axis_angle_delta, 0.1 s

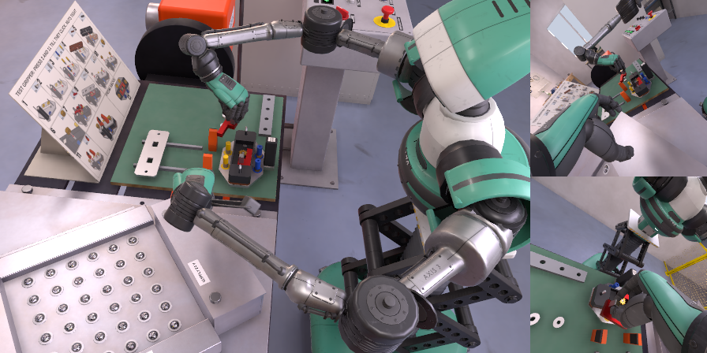R 523 -231 120, 1 0 -100, -94 33 -1, 1, tips 15 35 124, 16 57 125, 7 45 63, -10 43 56, -22 41 51. L 561 117 179, 1 -21 -98, -4 98 -21, 67, tips 15 -6 125, 24 -88 126, 6 -88 125, -10 -40 66, -21 -39 59. Base. Camera 480 752 951, -4 -68 -73, -100 -2 7

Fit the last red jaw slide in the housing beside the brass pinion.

right position: -2.5 2.1 -0.5; rotation: 0.00 0.06 1.00 12.0; gripper: 0.0; thumb: 0.1 1.3 -0.4; index: 0.2 -1.3 -0.5; middle: 0.0 0.0 0.0; ring: 0.0 0.0 0.0; little: 0.0 0.0 0.0
left position: 0.0 0.0 0.0; gripper: 6.8; thumb: 0.0 0.0 0.0; index: 0.0 0.0 0.0; middle: 0.0 0.0 0.0; ring: 0.0 0.0 0.0; little: 0.0 0.0 -0.1
base: 0.0 0.0 0.0
